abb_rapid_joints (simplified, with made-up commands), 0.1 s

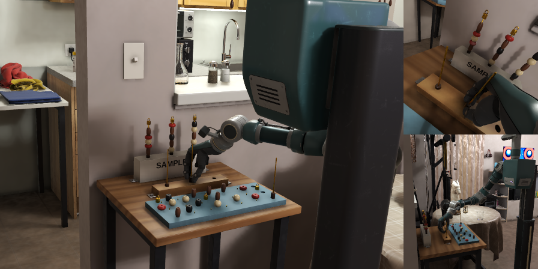R joints 25 24 -37 82 29 -46 26, 606 -71 44, 5 25 -97, 98 15 9, 9, tips 14 34 125, 24 58 126, 6 58 126, -10 43 57, -22 42 52. Torso joints 838. Base. Camera -636 640 574, 83 -49 -26, -50 -86 5
MoveAbsJ [25.4,24.2,-37.5,81.6,29.0,-45.9,26.5], v10, fine, tool0;
g_MoveTo 9.4;
Set_thumb [14.4,33.7,124.7];
Set_index [23.6,57.7,125.8];
Set_middle [6.2,58.4,125.8];
Set_ring [-9.8,42.7,57.0];
Set_little [-21.6,41.6,52.0];
Set_torso [837.7];
Set_base [0.0,0.0,0.0];

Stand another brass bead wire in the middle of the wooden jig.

g_MoveTo 18.3;
Set_thumb [14.4,28.7,124.7];
Set_index [23.6,63.7,125.8];
Set_middle [6.2,64.4,125.8];
Set_ring [-9.8,41.7,58.0];
Set_little [-21.5,40.6,53.0];
Set_base [0.0,-0.1,0.0];
